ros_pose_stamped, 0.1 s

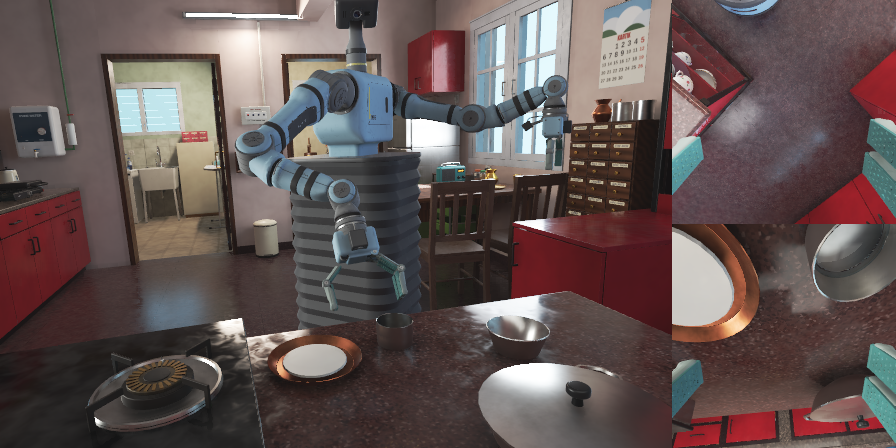R 321 -538 112, 43 -38 -82, 75 66 8, 120. L 552 212 306, 0 0 -100, 0 100 0, 120. Camera 677 -1218 421, -52 83 -20, 85 52 -4
right_pose: {position: {x: 0.3209, y: -0.5375, z: 0.1116}, orientation: {x: 0.402, y: 0.865, z: -0.089, w: 0.288}}
right_gripper: {position: 0.1200}
left_pose: {position: {x: 0.5523, y: 0.2115, z: 0.3063}, orientation: {x: 0.000, y: -1.000, z: -0.001, w: 0.000}}
left_gripper: {position: 0.1200}

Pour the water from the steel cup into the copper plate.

right_pose: {position: {x: 0.3313, y: -0.4857, z: 0.1154}, orientation: {x: 0.385, y: 0.872, z: -0.075, w: 0.294}}
right_gripper: {position: 0.1000}
left_pose: {position: {x: 0.5519, y: 0.2117, z: 0.3067}, orientation: {x: 0.000, y: -1.000, z: 0.000, w: 0.000}}
